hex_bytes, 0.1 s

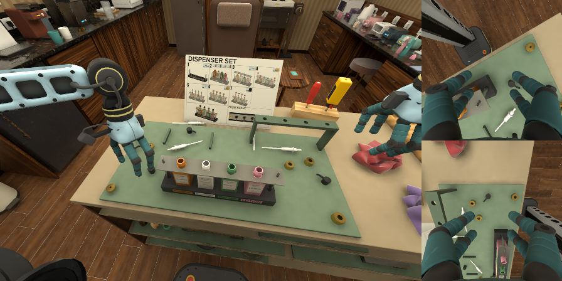R 395 288 261, -1 100 0, -12 0 -99, 55, tips 19 -36 131, 19 35 131, -19 35 131, -19 -35 131. L -207 371 256, 0 97 -26, -79 16 60, 66, tips 19 41 131, 19 -41 131, -19 -41 131, -19 41 131. Base. Camera 546, 0 74 67, 100 0 0

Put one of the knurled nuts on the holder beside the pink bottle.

80080080080080080080980080080080080080080080080080080080083E8F38B68178486DB67B800800800800800800800800800800800800800800800
